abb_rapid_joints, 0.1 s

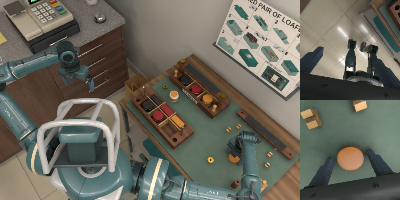R joints 87 89 -102 93 -91 76 -136, 364 -538 26, -1 0 -100, -64 -76 1, 72. L joints 149 48 -117 109 131 -98 54, 356 216 344, 0 0 -100, 0 -100 0, 110. Torso joints 388. Base. Camera -206 -276 1254, 53 16 -83, 28 -96 0
T_ROB_R: MoveAbsJ [87.3,89.3,-101.5,93.4,-91.1,76.1,-135.6], vmax, fine, tool0;
T_ROB_R: g_MoveTo 71.8;
T_ROB_L: MoveAbsJ [149.1,48.0,-116.8,108.6,131.2,-97.8,54.3], vmax, fine, tool0;
T_ROB_L: g_MoveTo 110.0;
Set_torso [388.3];
Set_base [0.0,0.0,0.0];

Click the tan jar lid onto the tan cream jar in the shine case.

T_ROB_R: MoveAbsJ [87.4,89.3,-101.5,93.4,-91.1,76.2,-135.6], vmax, fine, tool0;
T_ROB_R: g_MoveTo 31.8;
Set_base [-0.2,0.0,0.0];
